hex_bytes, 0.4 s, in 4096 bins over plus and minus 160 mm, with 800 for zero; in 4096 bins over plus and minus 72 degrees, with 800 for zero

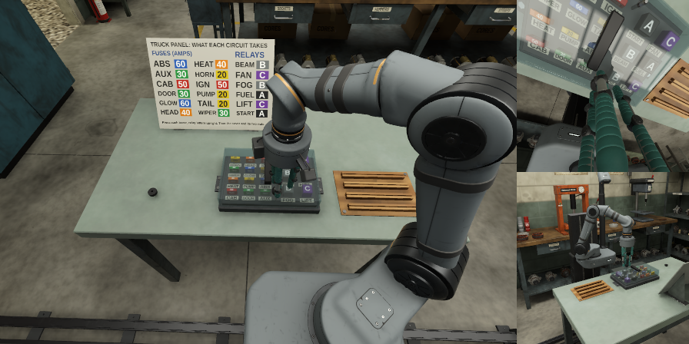R 58 547 357, 1 100 1, 35 -1 93, 37. Base. Head 2 54. Camera 647, 0 81 59, 100 0 0

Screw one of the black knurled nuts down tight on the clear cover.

8047F57FB8027F628AB5B801804802800800
